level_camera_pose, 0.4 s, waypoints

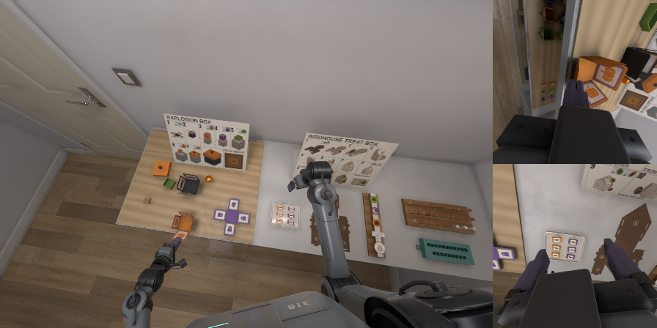R 247 787 198, 0 100 0, 98 0 20, 94. L -327 921 -34, 10 79 60, 11 -61 78, 1. Base. Camera 989, 0 93 36, 100 0 0
R562697299500600500598500520094 L418730241510579560511439578001 B500500500

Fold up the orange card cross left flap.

R562697300 L420727249504598520514479597000
